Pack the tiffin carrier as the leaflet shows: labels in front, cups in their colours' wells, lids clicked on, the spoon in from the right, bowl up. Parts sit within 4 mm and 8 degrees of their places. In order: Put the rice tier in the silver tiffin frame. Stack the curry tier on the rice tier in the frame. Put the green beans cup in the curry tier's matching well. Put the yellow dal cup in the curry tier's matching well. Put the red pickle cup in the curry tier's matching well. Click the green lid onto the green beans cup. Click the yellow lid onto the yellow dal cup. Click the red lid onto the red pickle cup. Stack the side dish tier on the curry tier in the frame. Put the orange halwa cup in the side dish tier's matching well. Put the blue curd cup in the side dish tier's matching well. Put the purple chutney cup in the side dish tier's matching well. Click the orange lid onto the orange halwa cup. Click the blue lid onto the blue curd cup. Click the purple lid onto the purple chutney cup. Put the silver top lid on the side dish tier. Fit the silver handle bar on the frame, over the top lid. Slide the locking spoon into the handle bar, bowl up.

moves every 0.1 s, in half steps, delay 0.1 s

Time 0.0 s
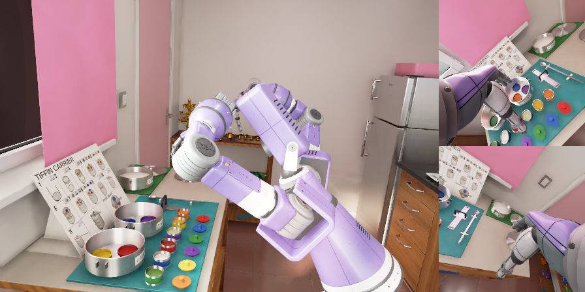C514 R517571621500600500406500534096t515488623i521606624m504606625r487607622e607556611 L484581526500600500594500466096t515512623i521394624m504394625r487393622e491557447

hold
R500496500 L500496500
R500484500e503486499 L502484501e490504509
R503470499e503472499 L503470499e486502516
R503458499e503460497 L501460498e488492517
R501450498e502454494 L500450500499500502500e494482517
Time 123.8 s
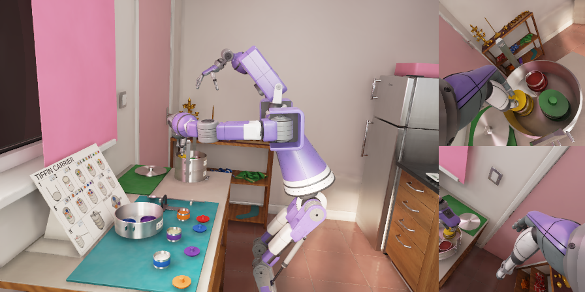C514 R488535744500600500401500511096t515488623i521606624m504606625r487607622e579518753 L459622684502600500490500401001t515464625i515439625m507456566r490459559e495572601

L500510500
L500510500
L500508500
L500510500
L500510500
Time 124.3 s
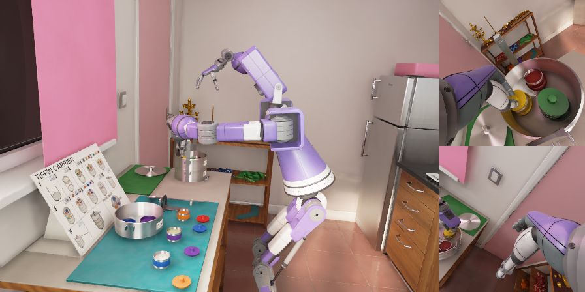C514 R488535744500600500401500511096t515488623i521606624m504606625r487607622e579518753 L459624685502600500490500400001t516464625i515439625m507456566r490459559e495573601

L500512500i501506498
L500516500t500493498i501507498
L500520500t500492497i501508498m499500499r500499499
L500520500t500491497i501509498m500499498r500499498
Lt500489497i502510497m500499498
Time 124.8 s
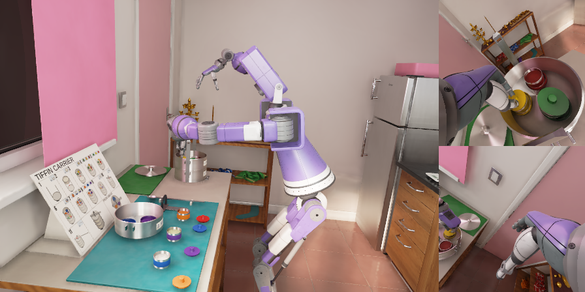C514 R488535744500600500401500511096t515488623i521606624m504606625r487607622e579518753 L459625685502600500490500400001t516464624i516440625m506456565r490458558e495574601

Lt500488496i502511496m500499498
L498502499i502510497r500499499
L500502500t500487496
hold
hold
hold
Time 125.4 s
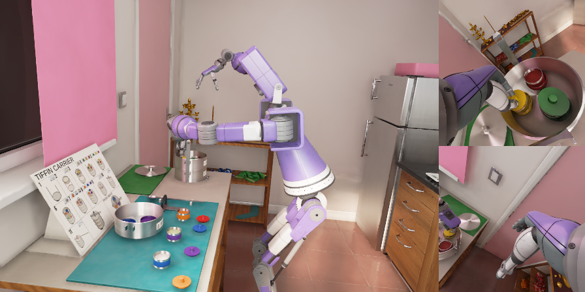C514 R488535744500600500401500511096t515488623i521606624m504606625r487607622e579518753 L459625685502600500490500400001t515464624i516440625m507455563r490457556e495574602

hold
Lt501493498i501507498
Lt500498500i500502500
Lt500501500i500499500
Lt500501500i500498500
Lt500502500i500498500
Lt500503500i500497500
Lt500509500i500492500m500500502r500501502
Lt500512500i499490500m500502506r500502506
Lt500512500i499490500m500500506r500503507
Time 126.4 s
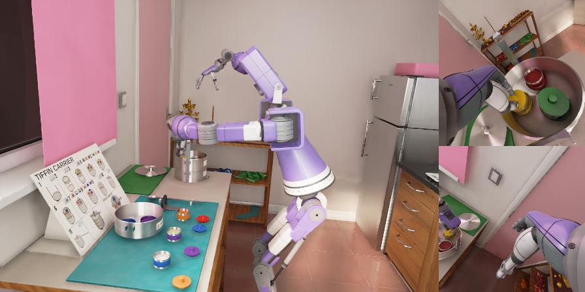C514 R488535744500600500401500511096t515488623i521606624m504606625r487607622e579518753 L459625685502600500490500400009t515469624i516435625m507455564r490457557e495574602

Lt499509500i498493500m500500506r500502506
Lt500504500i499495500m500500506r500501504
Lt500498500i499500500r500500503
Lt500495499i500501500
Lt501490499i501506500m500500499r500500499
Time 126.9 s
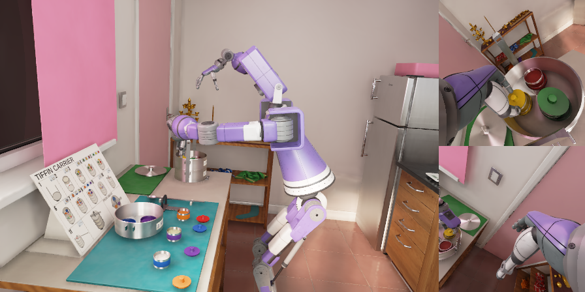C514 R488535744500600500401500511096t515488623i521606624m504606625r487607622e579518752 L459625685502600500490500400021t515478624i515428625m507456573r490460566e495574601

L500494500t501488498i502510499m500500497r500500497
L501472498t501490498m500500497
L500452487500502500500t500493498i501508498m500500497r500500497
L496450452500506500500t499508502i498495501m500500502r500500503
L493458417500508500500i498493502
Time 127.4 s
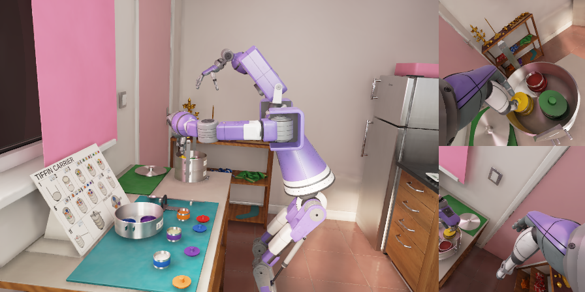C514 R488535744500600500401500511096t515488623i521606624m504606625r487607622e579518753 L459618683502600500489500401002t516464622i517439623m507456570r490460562e495571600

L493470400500508500500e503486414
L495482392500508500500m499500502e505488413
L498488389500508500500e513496409
L502494391499506497500t500501500m500500501e519502416
L504498391499506497500e524504419
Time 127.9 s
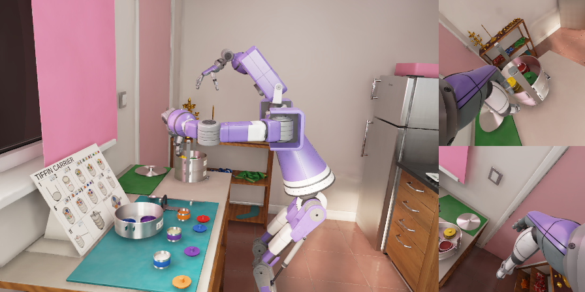C514 R488535744500600500401500511096t515488623i521606624m504606625r487607622e579518753 L458612654501600500482500402015t515474624i515432626m506456574r490460566e496568577

L510502391500508500500e528506419
L517510390500508500500e532508420
L522512393498510499500e540508423
R500500500 L530518396498510499500e543508426
L537524401501512498500e545506431
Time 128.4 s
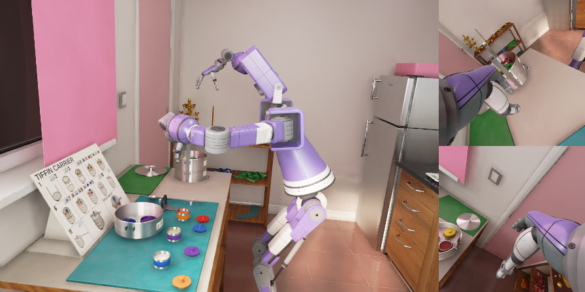C514 R488535744500600500401500511096t515488623i521606624m504606625r487607622e579518753 L462614625500600500474500403016t515475624i515431626m507456574r490460566e505570555

L541528400501514498500e551510433
L543528403498516499500e550510443
L544530403498518499500e553508446
L545530408501522498500e550506454
L546530404501524498500e551502456
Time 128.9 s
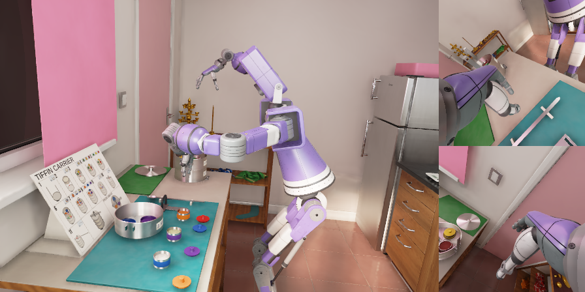C514 R488535744500600500401500511096t515488623i521606624m504606625r487607622e579518753 L474621598500600500460500408016t515475624i515431626m507456574r490460566e519572537

L544528403500524500500e550496460
L542526404498526499500
L542526404498528499500
L540526404500528500500
L538530403500530500500
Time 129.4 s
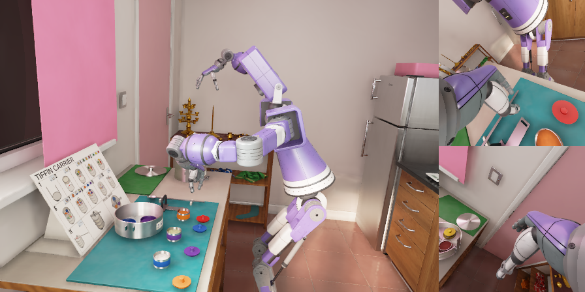C514 R488535744500600500401500511096t515488623i521606624m504606625r487607622e579518753 L486629571500600500439500421016t515475624i515431626m507456574r490460566e533572526

L537534405498532499500
L533538418498528499500
L519544452498518499500
L507542479498508499500
L501524496498504499500
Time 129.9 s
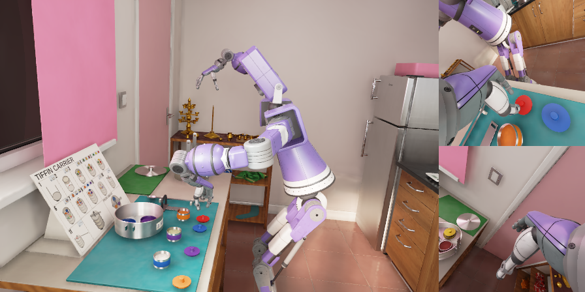C514 R488535744500600500401500511096t515488623i521606624m504606625r487607622e579518753 L494639552500600500423500437016t515475624i515431626m507456574r490460566e541573522

hold
hold
hold
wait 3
L500512500500498500500
L500526500
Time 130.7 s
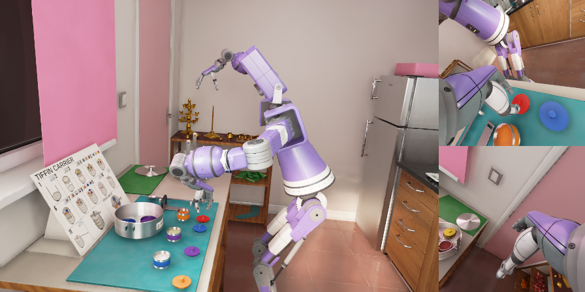C514 R488535744500600500401500511096t515488623i521606624m504606625r487607622e579518753 L494641551500600500422500438016t515475624i515431626m507456574r490460566e540574523

L500530500
L500526500
L500516500
hold
hold
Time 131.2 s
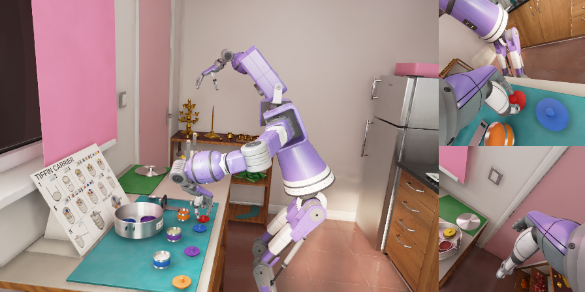C514 R488535744500600500401500511096t515488623i521606624m504606625r487607622e579518753 L494647551500600500422500437016t515475624i515431626m507456574r490460566e539576524

hold
Lt500495500i500506500
hold
Lt500495500i500507500
Lt500496500i501507500
Lt500496500i501506500
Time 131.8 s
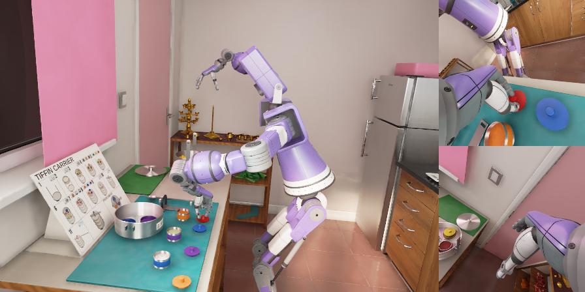C514 R488535744500600500401500511096t515488623i521606624m504606625r487607622e579518753 L494647552500600500422500437007t515470624i515438626m507456574r490460566e539576524

Lt500496500i501507500
Lt500499500i500503500
Lt500496499i501506498r500500499
Lt501491497i502510496m500500497r500500497
Lt501487496i502512495
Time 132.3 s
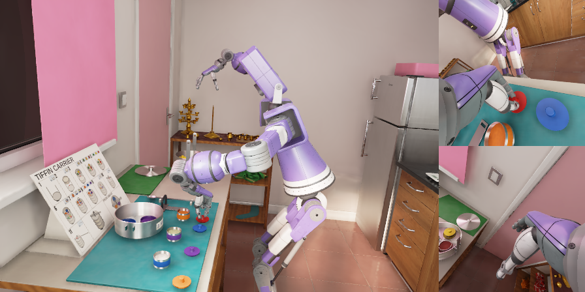C514 R488535744500600500401500511096t515488623i521606624m504606625r487607622e579518753 L494647552500600500422500437003t515468625i516443626m506456574r490460566e539576524

Lm500500497r500500497
Lt501487496i502512496m500500497r500500497
Lm500500497r500500497
Lm500500497r500500497
hold
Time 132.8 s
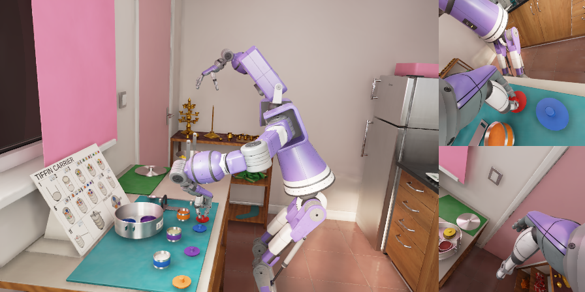C514 R488535744500600500401500511096t515488623i521606624m504606625r487607622e579518753 L494647552500600500422500437002t515467624i516443626m507456569r490460561e539576524

Li502513495m500500497r500499497
L500490500
L500470500
L499458515502494501500m500500497r500499498
L497456544502484501500e501482496
L494460572500476500500
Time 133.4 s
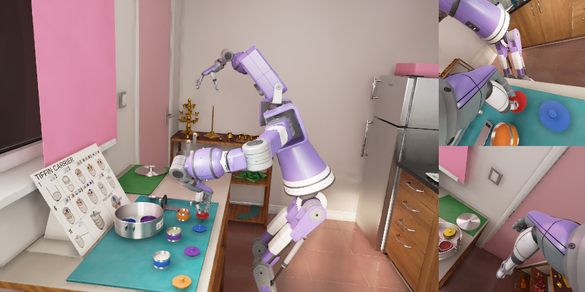C514 R488535744500600500401500511096t515488623i521606624m504606625r487607622e579518753 L494642553500600500424500436002t515467624i517444626m507456565r490458557e540574523

L491462592500472500500
L493466599501472498500
L493468599501474498500t502488497i501512496m500499500r499499500
L492470601502474501500
L494470602502472501500
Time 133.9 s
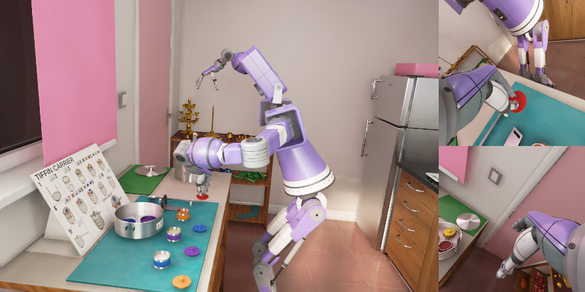C514 R488535744500600500401500511096t515488623i521606624m504606625r487607622e579518752 L492632577500600499441500419002t515467624i517444626m507456563r490458556e537573524

L493468604502472501500e468496519
L493468604502472501500
L494468602502472501500
L495468600502472501500
L495466600502470501500
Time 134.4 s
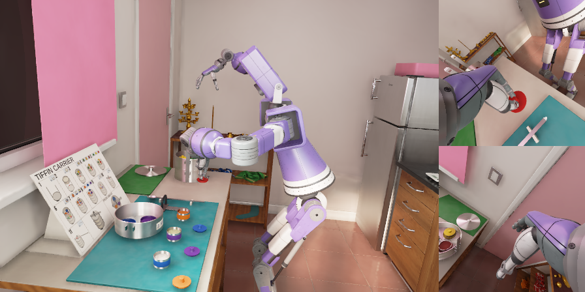C514 R488535744500600500401500511096t515488623i521606624m504606625r487607622e579518753 L491623605500600500464500407002t515467624i516443626m507455563r489457556e528573530

L497462601502468501500e453486539
L499462601502466501500
L497462599502466501500
L495466598502466501500
L492472603502464501500
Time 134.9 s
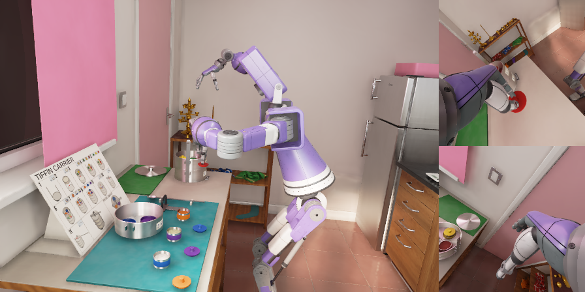C514 R488535744500600500401500511096t515488623i521606624m504606625r487607622e579518752 L490613632500600500494500400002t515467624i516443626m507455563r489457556e515570541

L486482605500464500500e445480578
L482492606500466500500e447482590
L478498605502468501500e454488594
L476502604501468503500
L474506603501470503500
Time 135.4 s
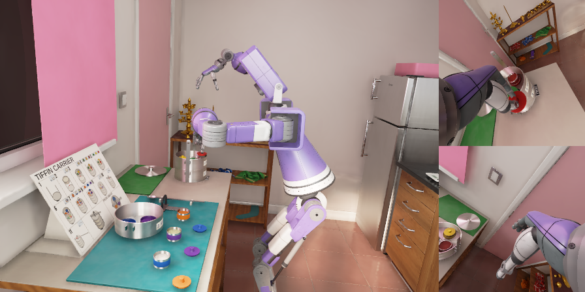C514 R488535744500600500401500511096t515488623i521606624m504606625r487607622e579517753 L486609661501600500525500403002t515467624i516443626m507455563r489457556e500565563

L473510603501470503500
L473518601500468500500
L473528594500468500500e491506605
L480538569499476502500
L491544533501486503500
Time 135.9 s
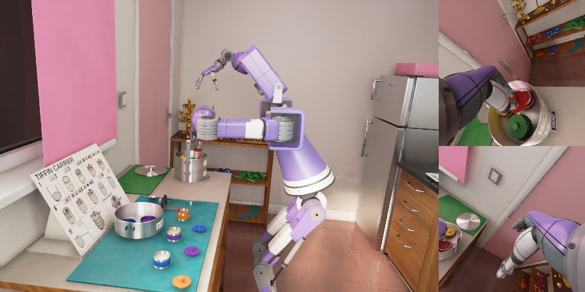C514 R488535744500600500401500511096t515488623i521606624m504606625r487607622e579517753 L479612688501600500552500414002t515467624i516443626m507455563r489457556e494566591

L496540505
L497518497
hold
hold
hold
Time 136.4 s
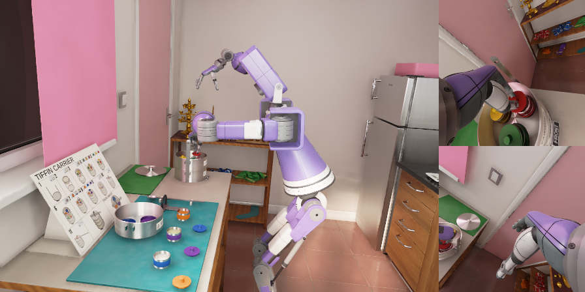C514 R488535744500600500401500511096t515488623i521606624m504606625r487607622e579517753 L478619692500600501557501418002t515467624i516443626m507455563r489457556e495570596

hold
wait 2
L500502500
L497506501
L497508503499500497500t503488496
L497510503499502496500
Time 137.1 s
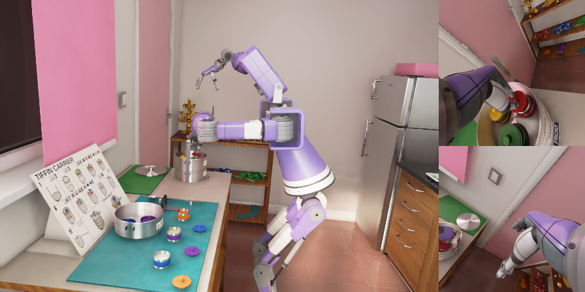C514 R488535744500600500401500511096t515488623i521606624m504606625r487607622e579517753 L478620692500600501557500418002t515467624i516443626m507455563r489457556e495570596

L497510503501502496500
L497510501501500498500
L499510502
L500512500
L500512500t500488496
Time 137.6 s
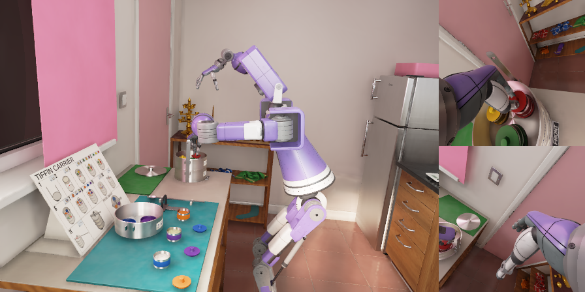C514 R488535744500600500401500511096t515488623i521606624m504606625r487607622e579517753 L477623693503600501556499417002t517466624i516443626m507455563r489457556e495572597

L500510500
L500510500
L500512500
L500514500
L500518500
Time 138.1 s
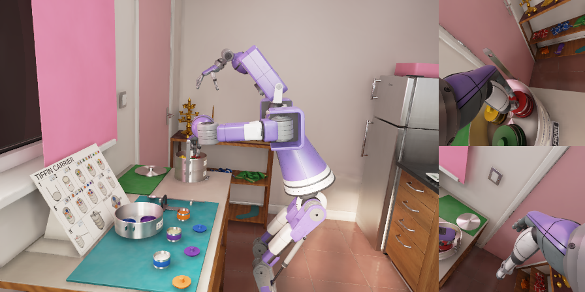C514 R488535744500600500401500511096t515488623i521606624m504606625r487607622e579517753 L477625693502600501556500417002t516467624i516444626m507455563r489457556e495573597

L501520498
L501522498
hold
L500500500498500499500
hold
Li502513495
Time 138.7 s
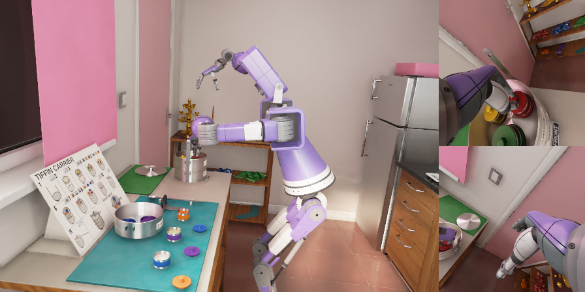C514 R488536744500600500401500511096t515488623i521606624m504606625r487607622e579518753 L477625693502600501556500417003t516467624i516444626m507455563r489457556e495574597

hold
hold
hold
L501502498499500497500t500492498i501507498
Lt500499500i500501500
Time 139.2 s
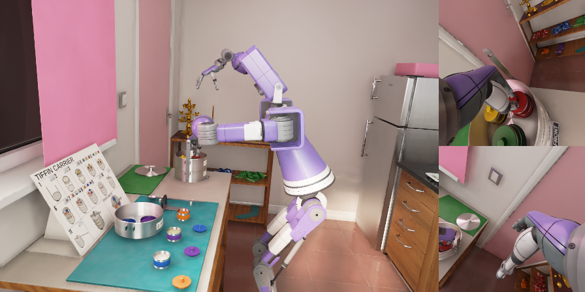C514 R488535744500600500401500511096t515488623i521606624m504606625r487607622e579517753 L477625693502600501556500417003t516468624i516444626m507455563r489457556e495574597

Lt500501500i500499500
Lt500502500i500499500
Lt500502500i500498500
Lt500503500i500497500
Lt500507500i499489499m500501503r500501503
Li499486499m500502504r500501505
Lt499503500i498486499m500503505r501501505
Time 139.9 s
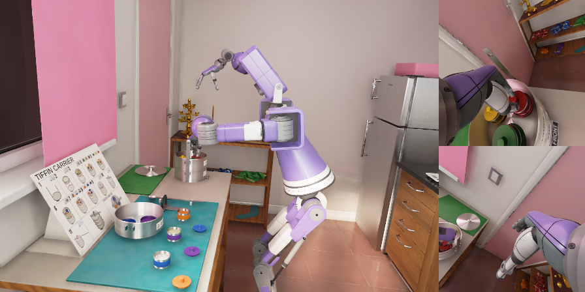C514 R488535744500600500401500511096t515488623i521606624m504606625r487607622e579517753 L477625693503600501556499417010t516472625i516440625m507455564r489457556e495574597

Lt499500500i499491500m500500506r501501505
Lt499498500i499493500m499499507r501502506
Lt500494499i501504500r500501504
Lt501489498i502511499m500500499r500500499
Lt501488497i502514498
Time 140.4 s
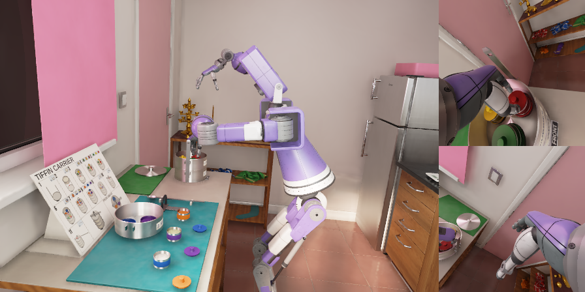C514 R488535744500600500401500511096t515488623i521606624m504606625r487607622e579517753 L477625693503600501556499417018t515474624i515426625m506457573r490460565e495574597

L500492500m500500497r500500497
L500468500t499508502i499496502m500500502r500501503
L502446488t499512502i499494502
L510436459500496500500t499510502i499495502r500500503
L517434432500494500500m500499502
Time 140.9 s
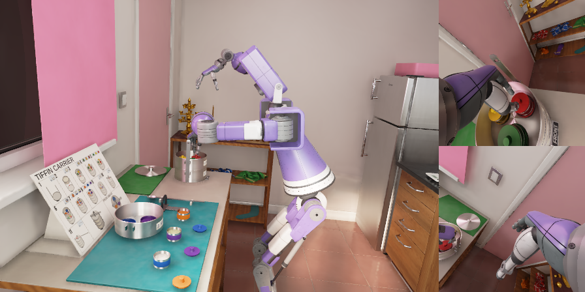C514 R488535744500600500401500511096t515488623i521606624m504606625r487607622e579517753 L477619692503600501556499417012t515472624i516433625m506457572r490460565e495570596

L521436416500494500500t500499500e504460421
L522444408498494499500t500499500m500500501e511460415
L519448403498494499500e517470409
L516454400498492499500e524476407
L510458398498492499500e532478409
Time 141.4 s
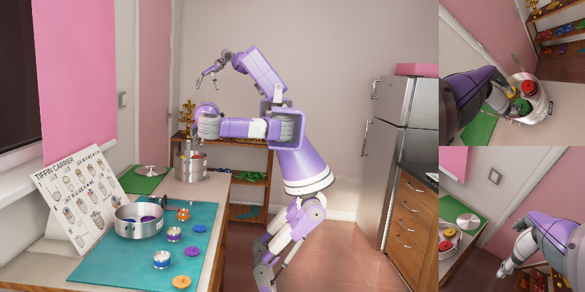C514 R488536744500600500401500511096t515488623i521606624m504606625r487607622e579517753 L483602669502600501561500421016t515475625i515431626m506457574r490460566e497561574

L503466395499490497500e540482410
L491478393499486497500
L481492392498482499500
L469506396498480499500
L458520401496480499500
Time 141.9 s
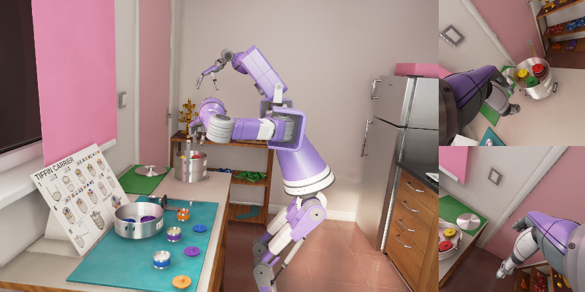C514 R488535744500600500401500511096t515488623i521606624m504606625r487607622e579517753 L482595641502600501570499429016t515475625i515431626m506457574r490460566e508559549

L451530403498480499500
L449534408498480499500e547512451
L448536408498480499500e544508458
L449534410498482499500
L451534409499484502500
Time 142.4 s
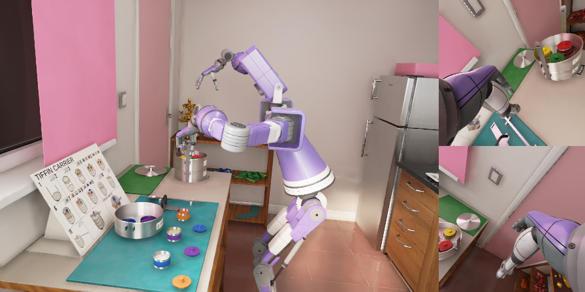C514 R488536744500600500401500511096t515488623i521606624m504606625r487607622e579518753 L469602614503600500582498443016t515475625i515431626m506457574r490460566e522563534

L453534405499486502500
L455530406500488500500
L457528404498488499500
L458528401497488501500
L459528399499488502500e527500484
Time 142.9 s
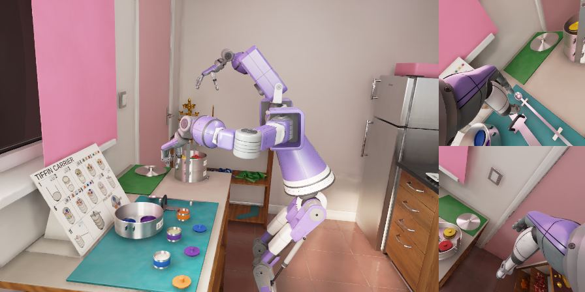C514 R488535744500600500401500511096t515488623i521606624m504606625r487607622e579518753 L457611589503600500589497454016t515475625i515431626m506457574r490460566e532566527

L461526399500490500500
L462522402500492500500
L463524400499490502500
L464524396497490501500
L465526399498492499500
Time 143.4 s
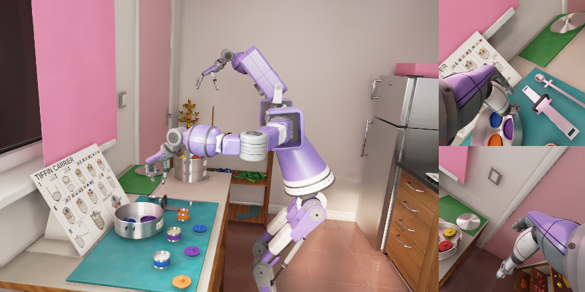C514 R488535744500600500401500511096t515488623i521606624m504606625r487607622e579518753 L446618561502600500593498463016t515475625i515431626m506457574r490460566e536567524

L465528401500492500500
L465530401499490502500
L473534419497492501500e480508514
L485540452497494501500e483508511
L492538480
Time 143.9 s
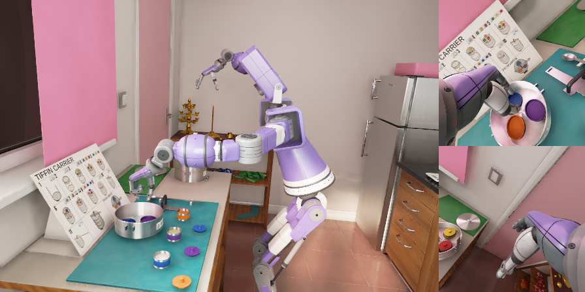C514 R488535744500600500401500511096t515488623i521606624m504606625r487607622e579517753 L437626535503600500595497470016t515475625i515431626m506457574r490460566e532570527

L498524495
hold
hold
hold
Lt500505501i499493500m500499503
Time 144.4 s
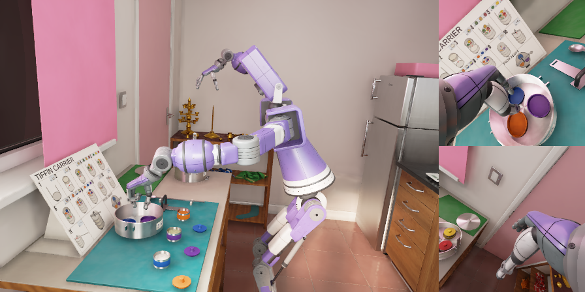C514 R488535744500600500401500511096t515488623i521606624m504606625r487607622e579517753 L436631532502600499596497472016t515475625i515431626m506457574r490460566e530572528

Lt499522501i500478499m499491519r499499511
Lt500542495i502455491m497462539r498483537
Lt501551483i505453485m495433534r496440546
Lt500537484i506463483m497425512r495417527
Lt499520487i504482489m502451495r499428499
